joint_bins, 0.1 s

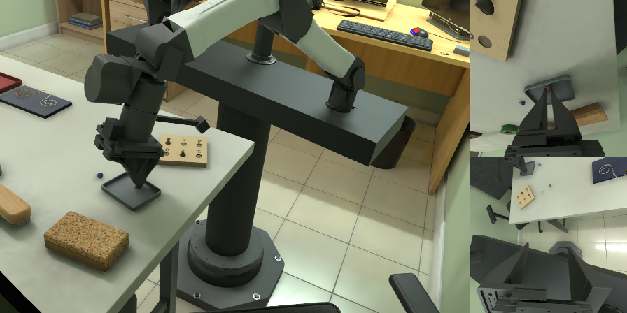R joints 62 -61 148 56 99 -120, 207 -162 184, 42 45 -79, 9 -89 -46, 75. L joints 19 58 53 49 90 1, 567 130 21, 32 -10 -94, 30 95 0, 8. Camera 998 587 508, -71 -43 -56, -58 81 11

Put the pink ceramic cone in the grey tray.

128 128 128 128 128 128 255 128 128 129 128 128 128 26
